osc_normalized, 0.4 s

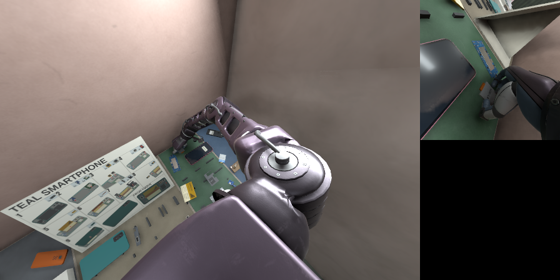R 509 -202 -2, 21 -1 -98, 5 100 0, 18, tips 14 18 90, 14 61 91, 6 36 62, -9 34 55, -18 32 50. Base. Camera 102 -50 709, 40 -38 -84, -69 -72 0

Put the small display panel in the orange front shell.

[0.001, -0.004, -0.003, 0.005, -0.001, -0.001, 0.51, -0.003, -0.024, 0.000, -0.001, -0.019, 0.000, 0.000, 0.000, 0.000, 0.000, 0.000, 0.000, 0.000, 0.000, 0.000, 0.000, 0.000, 0.000]
